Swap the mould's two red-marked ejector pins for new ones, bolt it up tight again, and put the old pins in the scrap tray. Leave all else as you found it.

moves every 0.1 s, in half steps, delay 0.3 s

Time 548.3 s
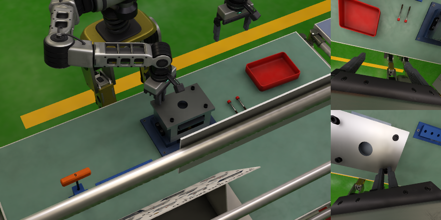C553 R497830505500600500435500424012e426767501 L558815568500600500412500453110e584765635

R500504500499620502500
R500504500500620500500
R500504500500618500500
R500504500500618500500e508478509
R500504500500612500500
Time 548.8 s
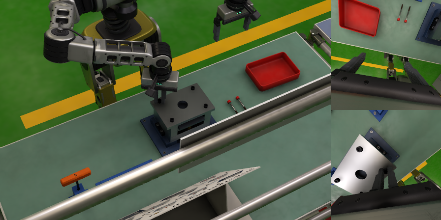C553 R497830505500600500402500522012e426763502 L558815568500600500412500453110e584765635

R500504500499572502500
hold
R500504500500506500500
hold
R500504500500500500500
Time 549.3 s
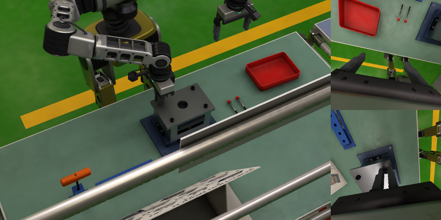C553 R497830506500600500460500592012e427758504 L558815568500600500412500453110e584765635

R500500500
hold
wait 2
R500502500500484500510
R500504500500464500500
R500504500500430500500
